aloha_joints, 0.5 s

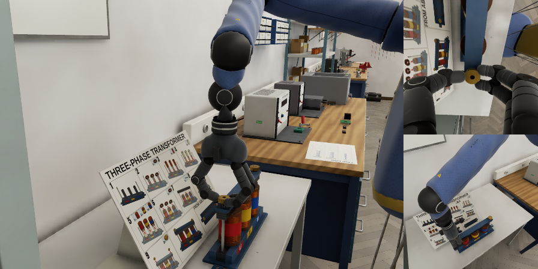R joints 107 -5 -108 116 -65 7 19, 482 217 164, -1 0 -100, -98 -19 0, 18, tips 0 -21 158, 15 21 159, -15 19 158. Torso joints 793. Base. Camera 64 910 551, 55 -79 -26, -82 -57 1
[1.862, -0.083, -1.893, 2.024, -1.136, 0.115, 0.326, 0.12, 0.000, -0.021, 0.158, 0.015, 0.021, 0.159, -0.015, 0.019, 0.158, 0.793, 0.000, 0.000, 0.000]

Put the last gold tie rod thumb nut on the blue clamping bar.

[1.857, -0.084, -1.895, 2.022, -1.136, 0.110, 0.325, 0.02, 0.000, -0.015, 0.155, 0.015, 0.013, 0.156, -0.015, 0.015, 0.156, 0.793, 0.000, 0.000, 0.000]
